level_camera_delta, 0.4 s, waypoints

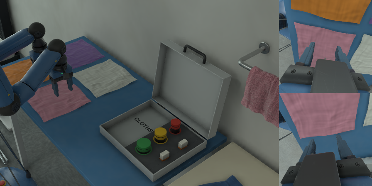R -343 1085 1426, 0 100 0, 79 0 61, 60. L -460 1086 1577, 0 100 0, 79 0 61, 60. Base. Camera 1198, 0 61 79, 100 0 0

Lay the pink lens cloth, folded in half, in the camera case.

R501574500 L500573500 B500500500
